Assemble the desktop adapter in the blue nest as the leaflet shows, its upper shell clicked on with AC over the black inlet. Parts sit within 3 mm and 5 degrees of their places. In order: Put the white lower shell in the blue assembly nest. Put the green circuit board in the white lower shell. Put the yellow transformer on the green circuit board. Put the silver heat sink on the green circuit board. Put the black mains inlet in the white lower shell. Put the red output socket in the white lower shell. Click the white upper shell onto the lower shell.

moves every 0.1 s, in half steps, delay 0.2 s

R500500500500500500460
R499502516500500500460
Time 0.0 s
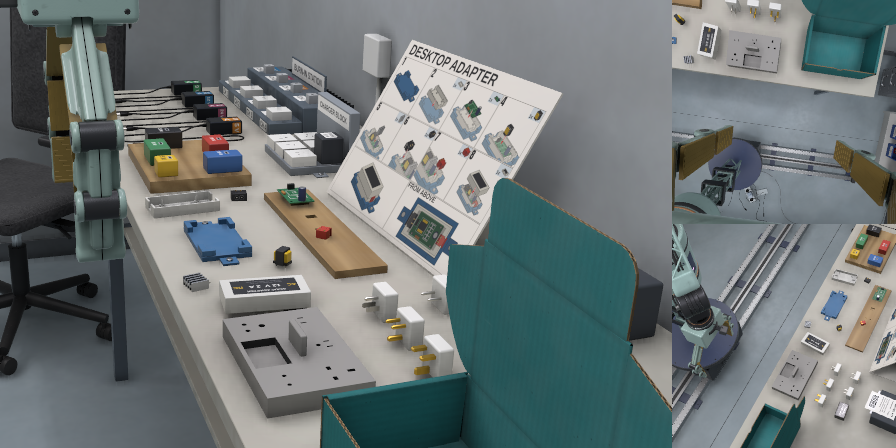C521 R449566425500600500537500407176e383384441

R498508541500500500460
R496514574500498500460
R494520603500498500460
R493522619500498500460
R494524624500498500460
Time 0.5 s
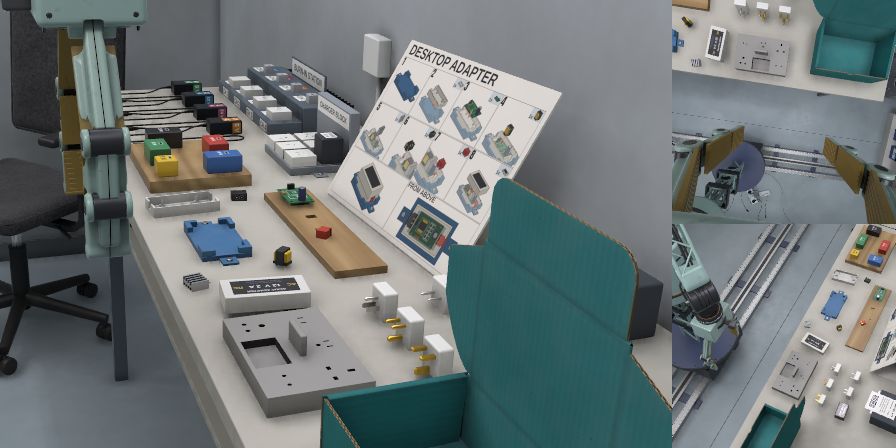C521 R448568436500600500537500407139e384384446

R492524623502498501460
R493524625504498499462
R492524623
R492526623504498499500
R491526625
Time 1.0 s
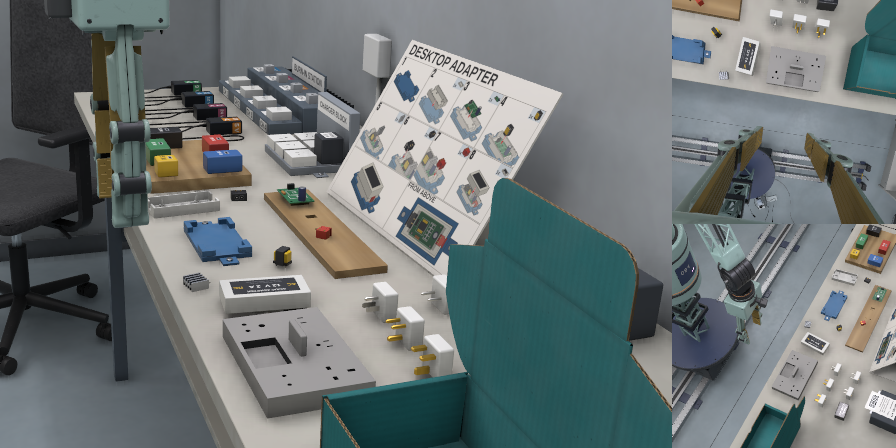C521 R446575473500600498538498408073e389387471

R491526625504498501500
R494526624506498502500
R494528624506498500500
R494526624
R493526625504496499500
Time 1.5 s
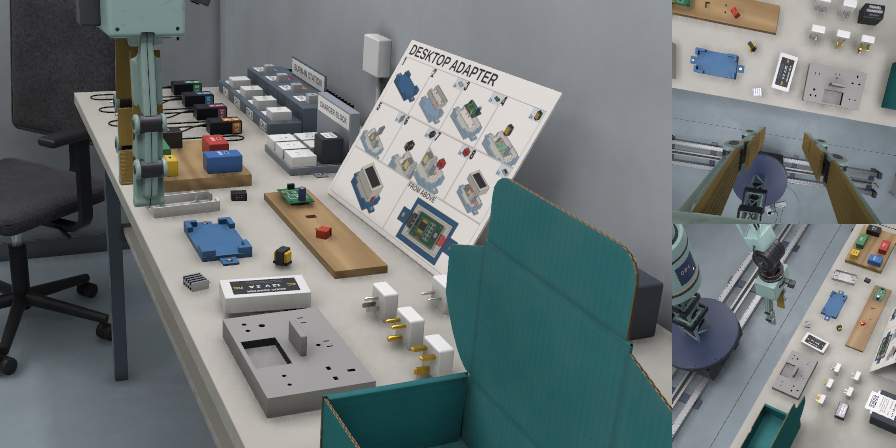C521 R444581504500600498540498408073e392391489

R493528625
R491528625
R492528623506498500500
R494528624
R493530625
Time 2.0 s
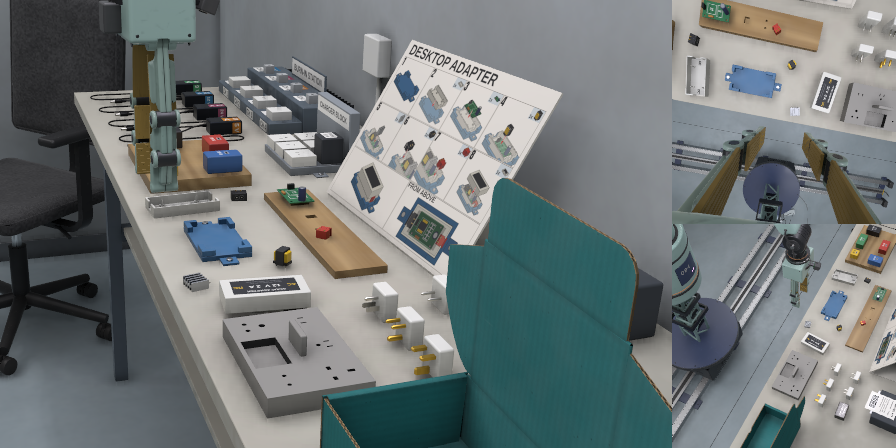C521 R442589541500600498542498409073e393400517

R493532625504498501500
R494532624
R494534624504498499500
R494534624
R492536621504498499500
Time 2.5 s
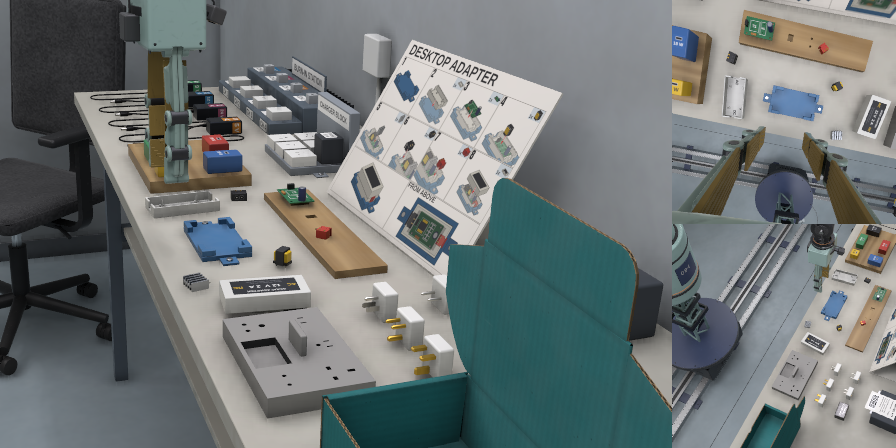C521 R440597571499600498543498410073e392410535

R495538613
R495540605506498500500
R496538580507498498500
R498532547
R501518523
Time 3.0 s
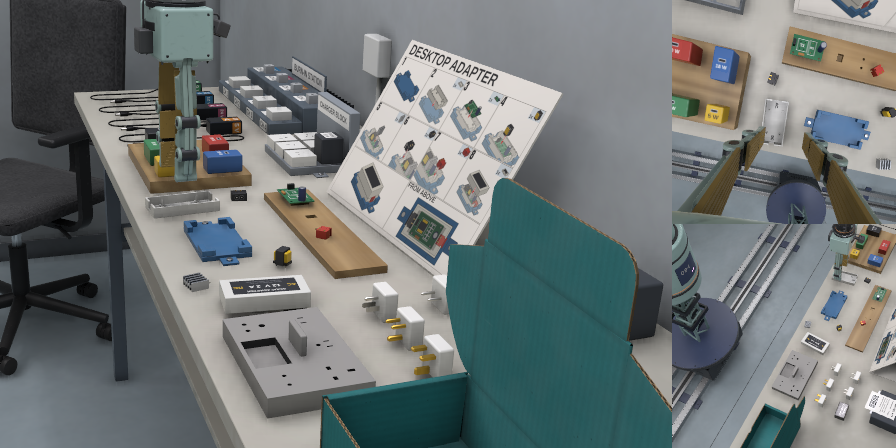C521 R438608603499600498544498410073e389427558

R502508507
hold
hold
hold
hold
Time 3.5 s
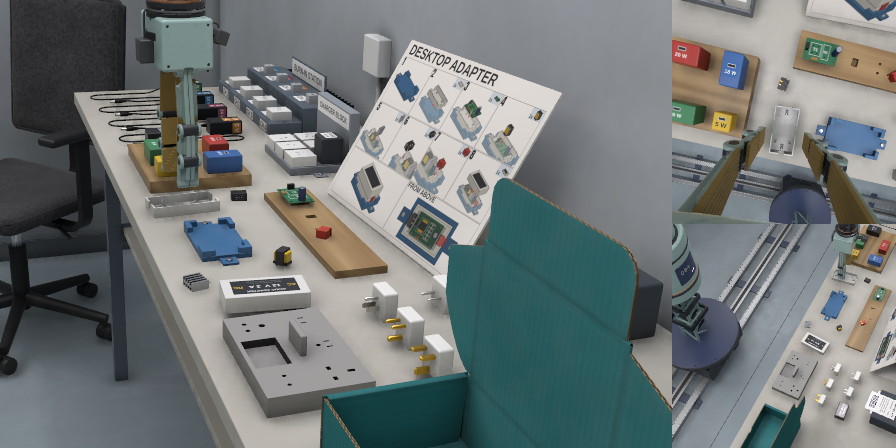C521 R438610606500600500544500410073e389429560

hold
R504520501
R506538502
R506548502
R504544501500502500500
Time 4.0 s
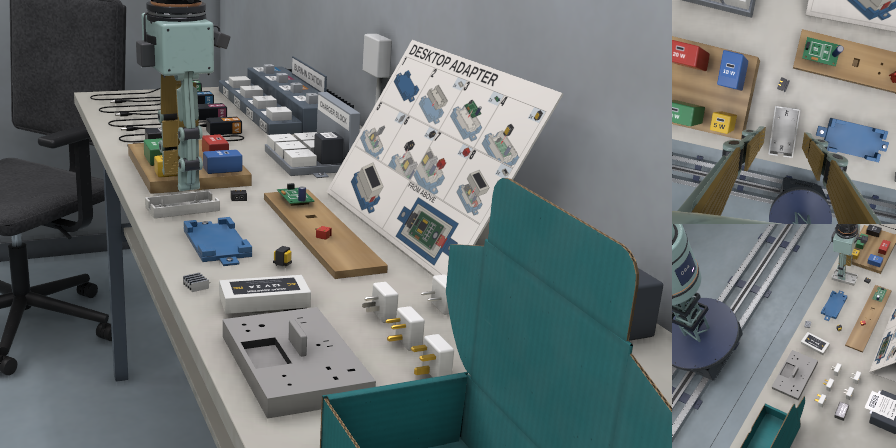C521 R438615606500600500544500410073e391432561

R502532501
R500520500
R498508499
hold
hold
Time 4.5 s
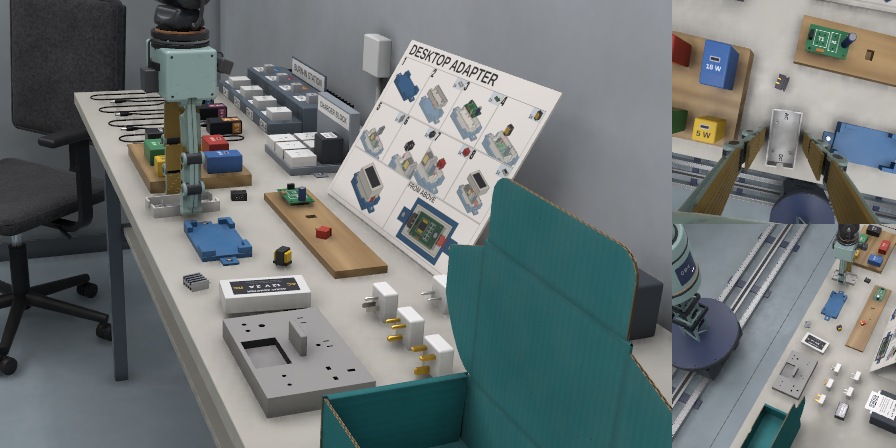C521 R439622606500600500544500410073e394437563

R500498500500500500478
hold
hold
hold
hold
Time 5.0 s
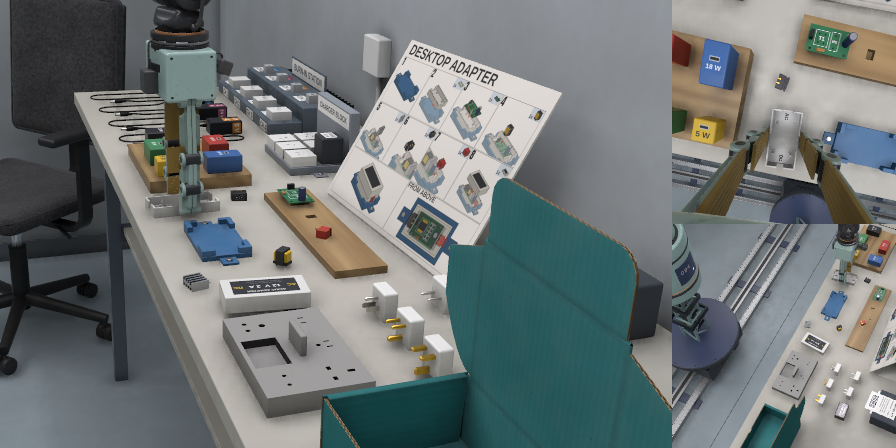C521 R439622606500600500544500410055e394438563

hold
R503482497500496500495
R505466491500490500500
R512462474500472500500
R521474460500452500500
R528480448499440502500
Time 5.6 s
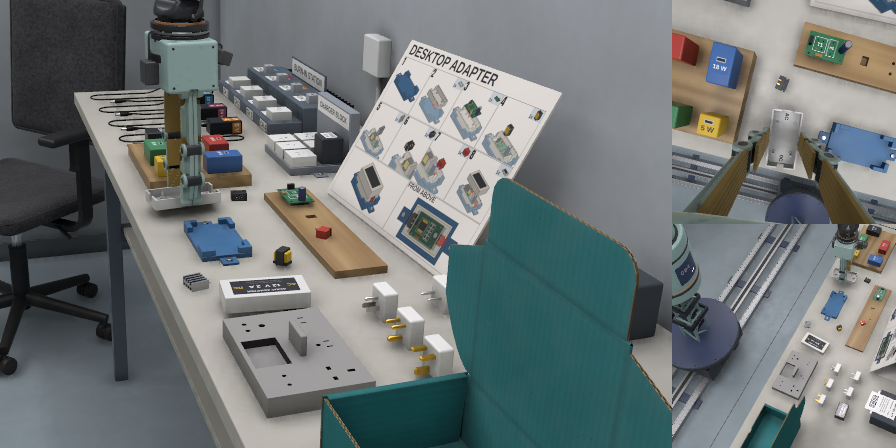C521 R439617604500600500549500413055e393435561

R530484442498434501500
R533492441498430501500
R531494440498430499500
R531496440498430499500
R531498438498430499500
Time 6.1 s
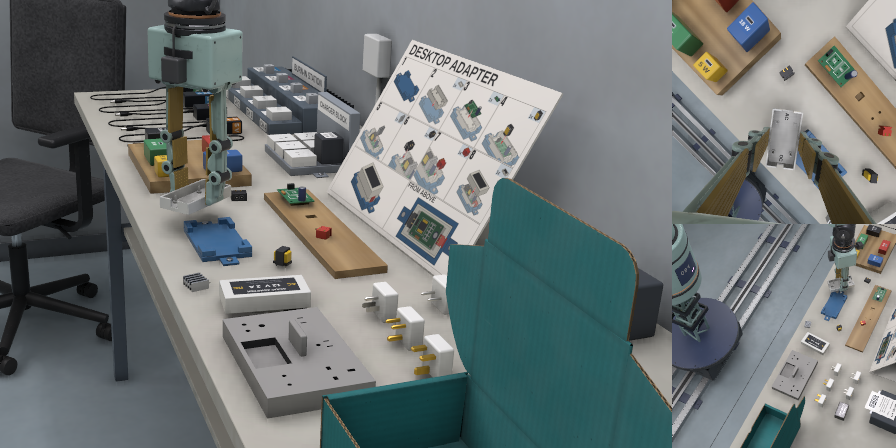C521 R447613590499600500590501457055e398429551

R533502441496430499500
R529504446498434499500
R525506453498442499500
R517510464498460499500
R511510478499476498500
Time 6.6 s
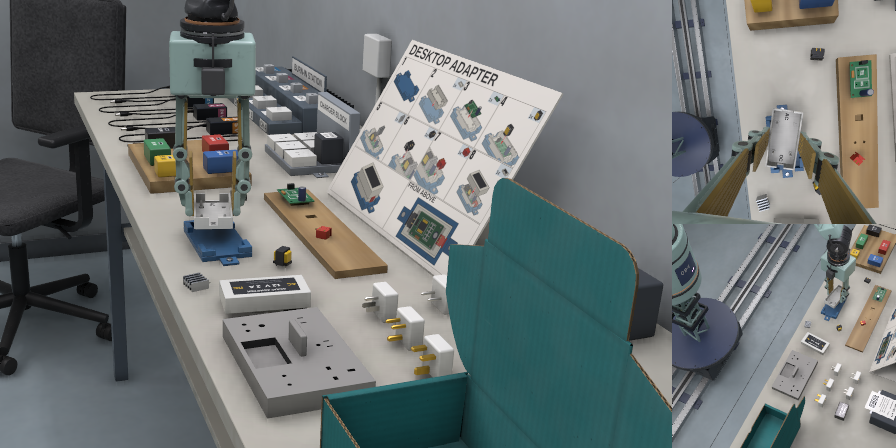C521 R456613574499600500598501520055e404428541

R505508491499488498500
hold
R500500500498500499500
R500498500
hold
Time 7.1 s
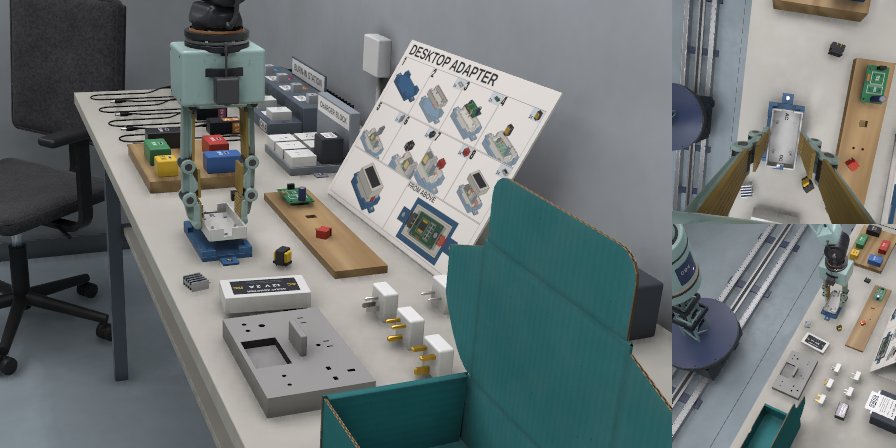C521 R458615570500600499593500536055e407429538

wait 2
R498506501502500501500
R498512501
R498512501
R498508499
R498508499
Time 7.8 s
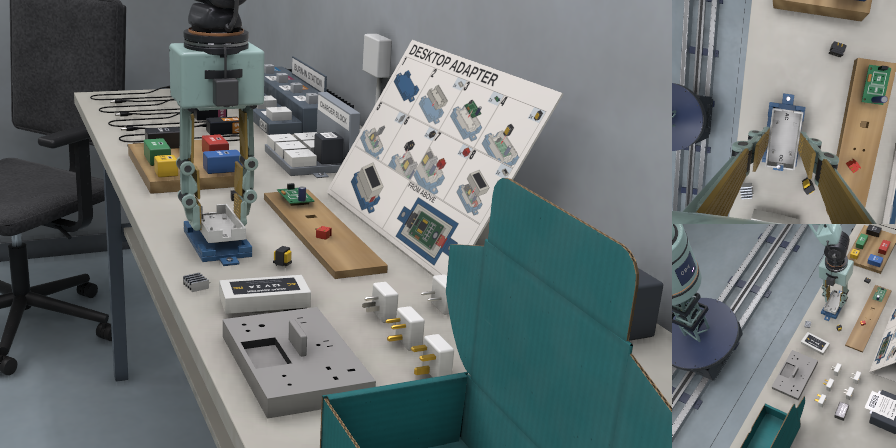C521 R457617570500600499593500536055e407430539

R500510500
hold
hold
hold
R500504500
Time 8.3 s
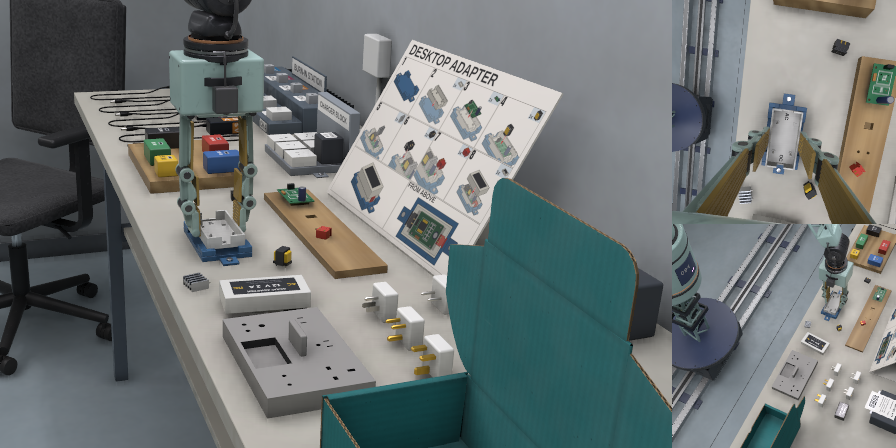C521 R457619570500600499593500536055e408432539

R500510500
hold
R500504500
hold
hold
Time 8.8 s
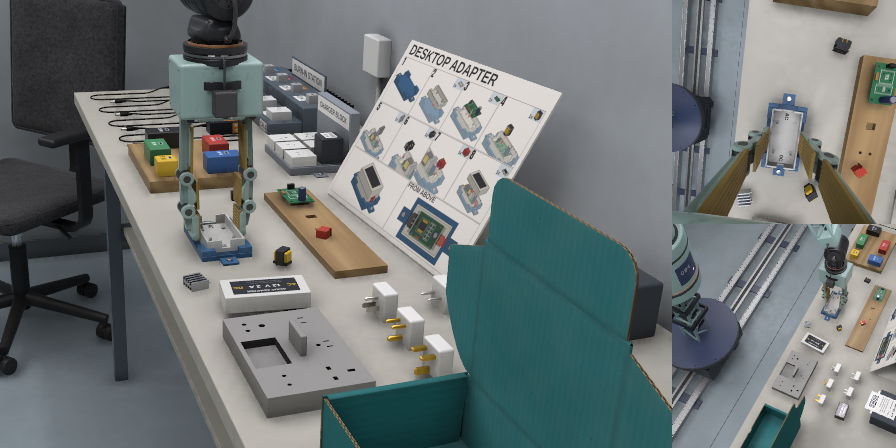C521 R457620570500600499593500536055e408433540

hold
R500500500500500500511
hold
hold
hold
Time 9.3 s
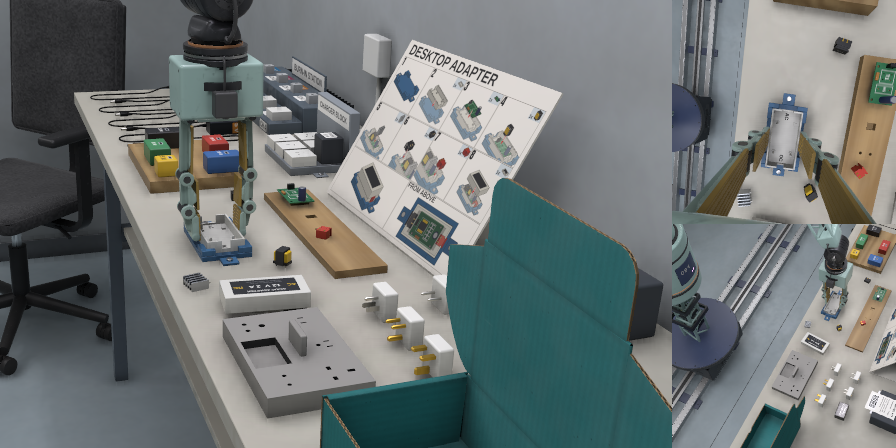C521 R457620570500600499593500536065e408433540

hold
hold
R501478502500504500464
R505458506500512500500
R512452514500538500500
R522464525499564502500
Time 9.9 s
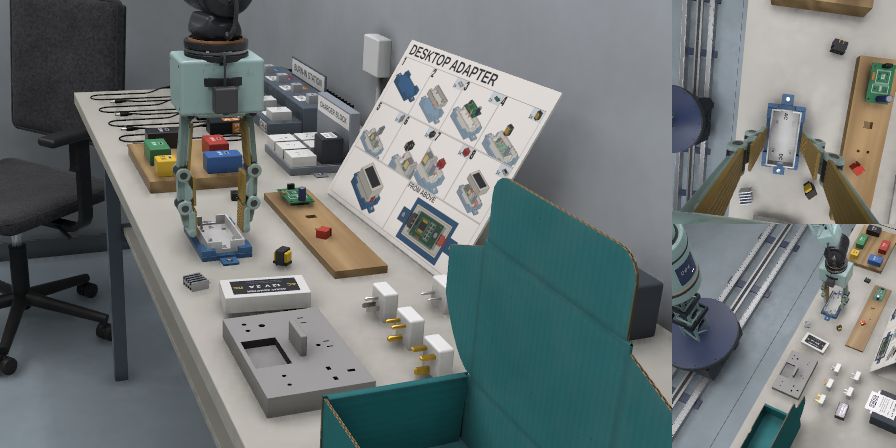C521 R457617571500600500594500534063e408431539

R527474533501576502500
R527480533500578500500
R527486533500580500500
R527490533500580500500
R527490533501580498500
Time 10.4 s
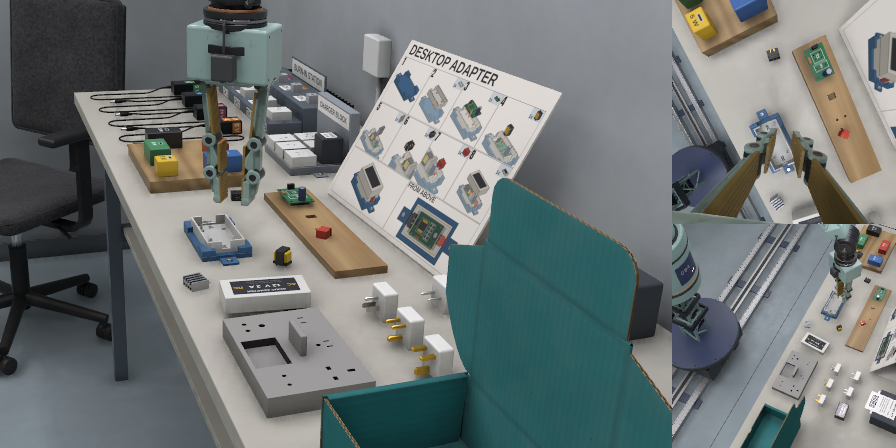C521 R464609578499600499596500472030e405429540

R527492533501578498500
R525494533502578499500
R527496533502580499500
R527496533501580498500
R527496533501578498500
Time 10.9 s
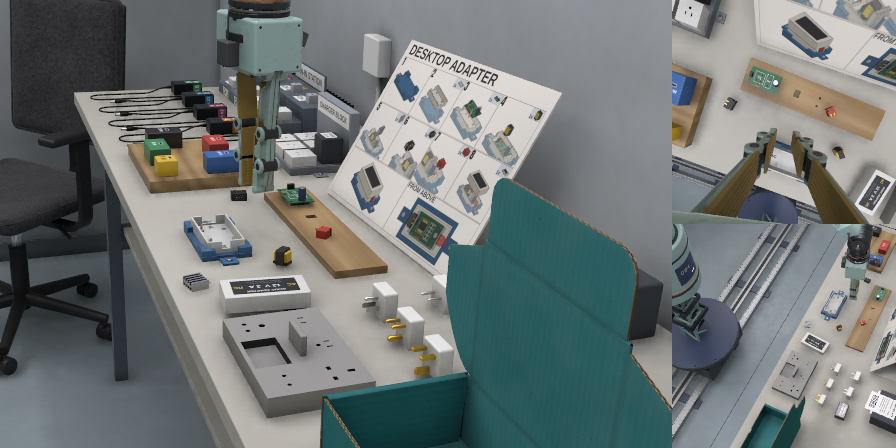C521 R471606587499600500550500413030e406433543

R527500533501578498500
R526500531501580498500
R527500533501580498500
R527500533502580499500
R527502533502578499500
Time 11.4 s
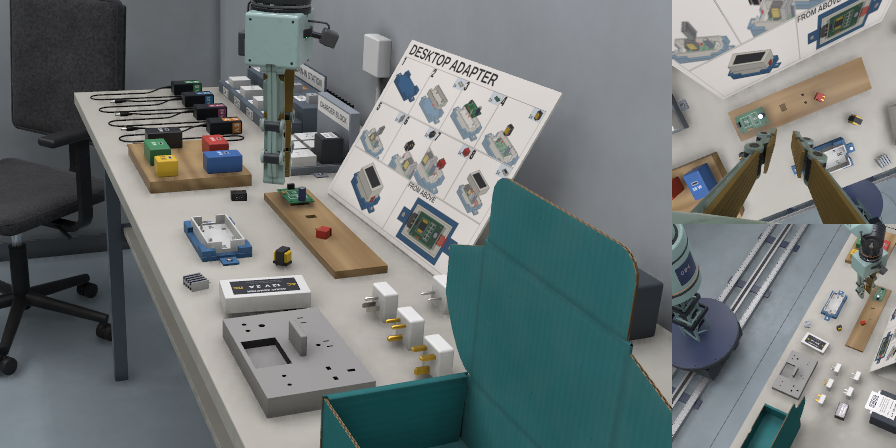C521 R478606596499600499476499403030e408440547

R525502533501578498500
R525504533501576498500
R524508530501570498500
R519508520501554498500
R510510514503534497500
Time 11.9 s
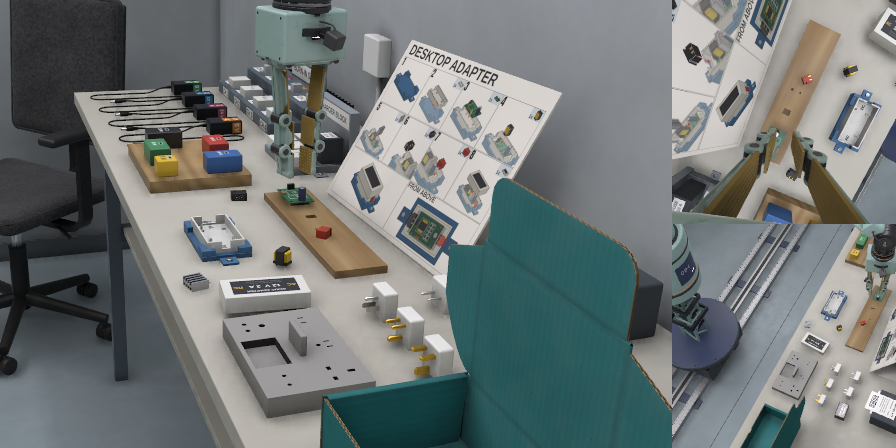C521 R486606605499600499417499444030e411448551

R506506506503516497500
hold
hold
R500500500
hold
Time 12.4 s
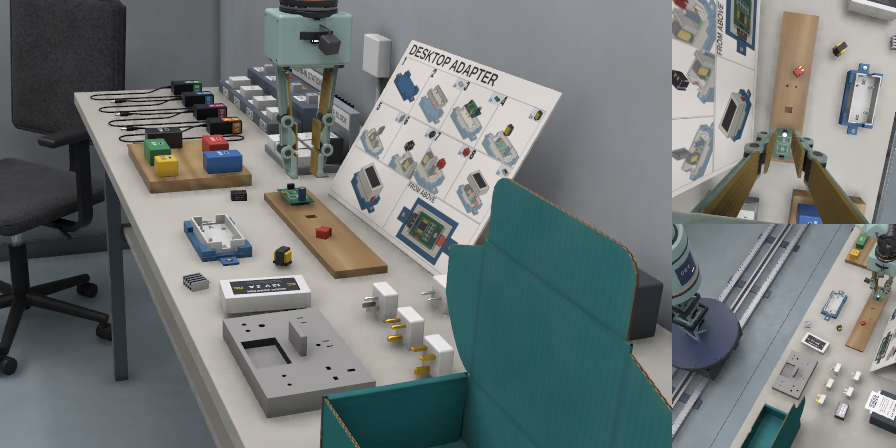C521 R488608608500600500406500465030e411452552

hold
R499512502
R498526501
R498534501499498502500
R498530499
R500524500
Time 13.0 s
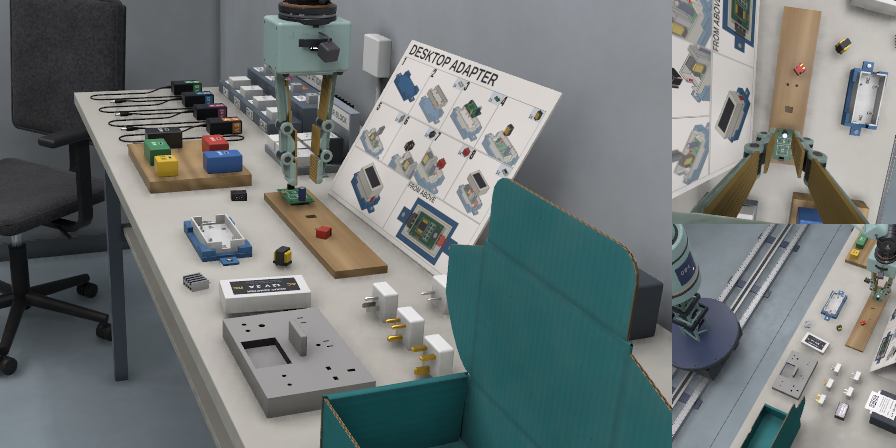C521 R488611608500600500407500464030e412453553

R500516500
R500506500501500498500
hold
hold
R502500501500500500477
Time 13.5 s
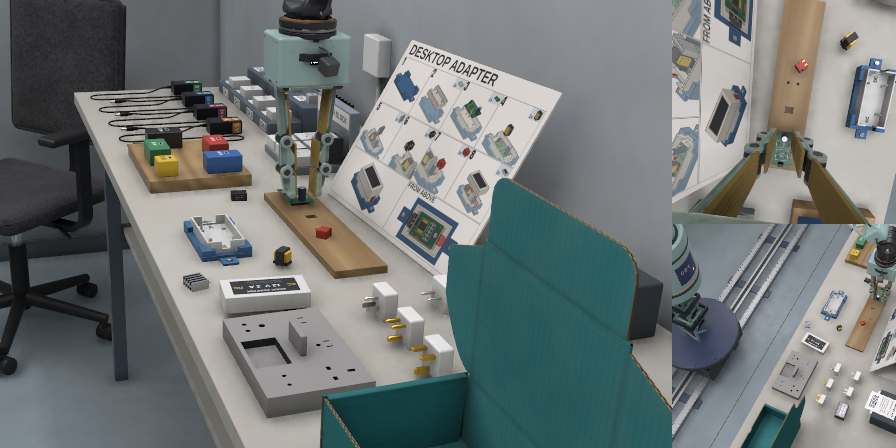C521 R487616608500600500407500464030e413457554

hold
R500500500
hold
hold
hold
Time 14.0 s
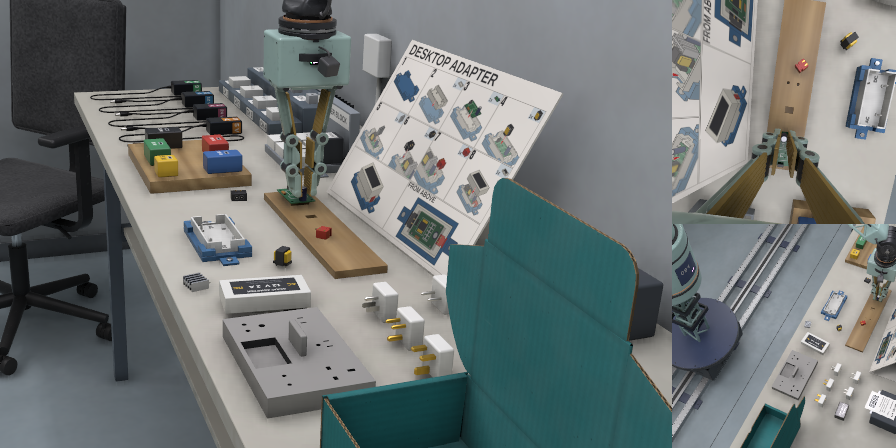C521 R487616608500600500407500464011e413457554

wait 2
R499486498
R495474490
R479472466
R462480438499502502500
R447488413
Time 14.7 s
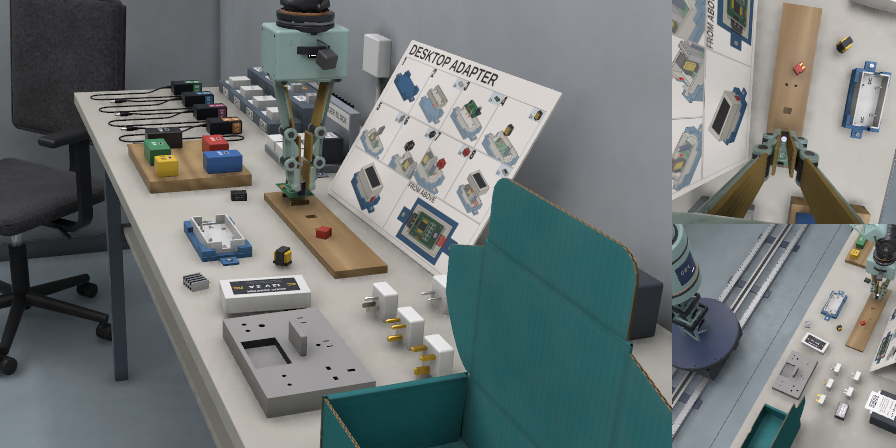C521 R486612605501600500407501464011e412451552

R439490400
R434496394497502503500
R434500394
R438504402496502505500
R445510412496502505500
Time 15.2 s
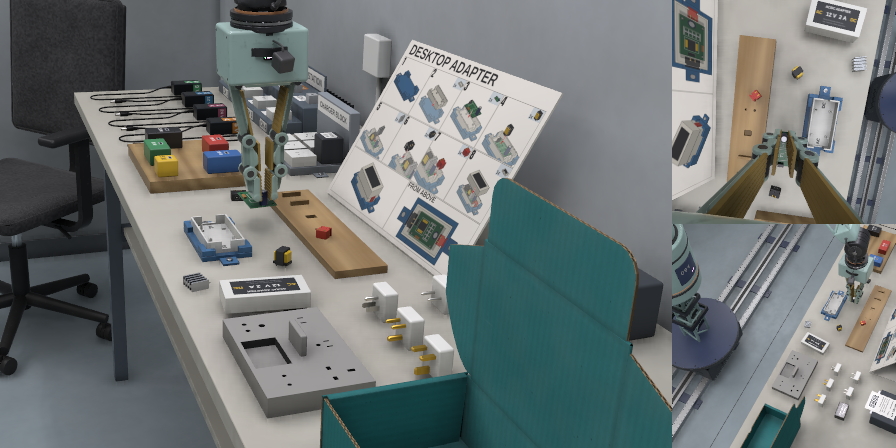C521 R471610581502600502406503465011e408434541

R461512438
R478514462
R491510483
hold
hold
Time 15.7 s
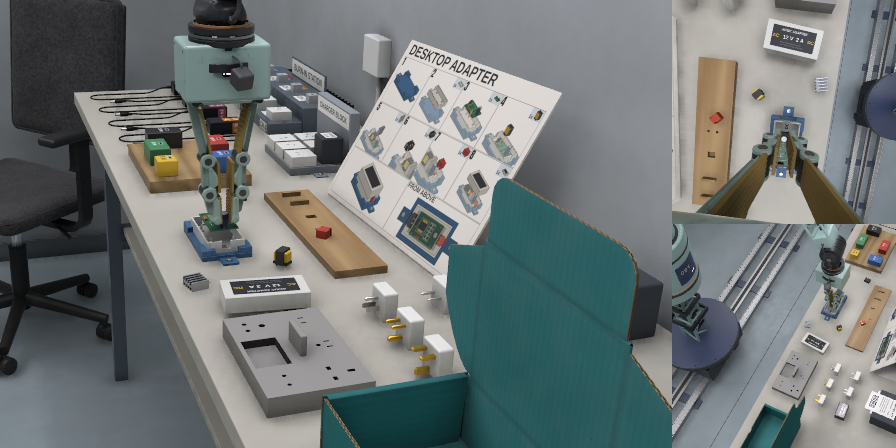C521 R460612563500600501406501466011e408426532

hold
hold
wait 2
R499504502
R499510502
R499512502
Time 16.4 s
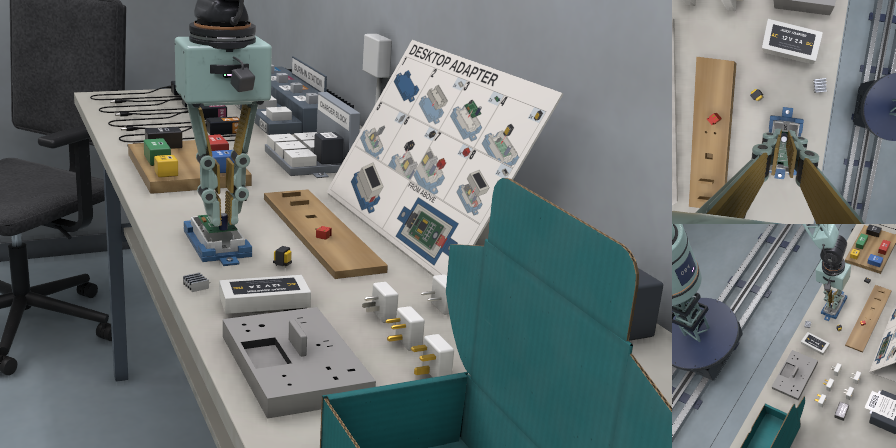C521 R460613564500600500406500466011e408427533

R500510500
R500508500
R500508500
hold
hold
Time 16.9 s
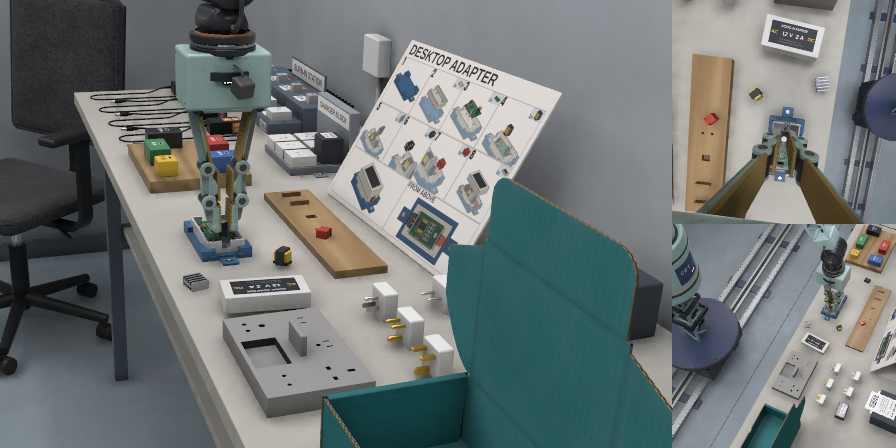C521 R460616564500600500406500466011e409429534

hold
R500506500
R500510500
R500508500
R500504500
hold
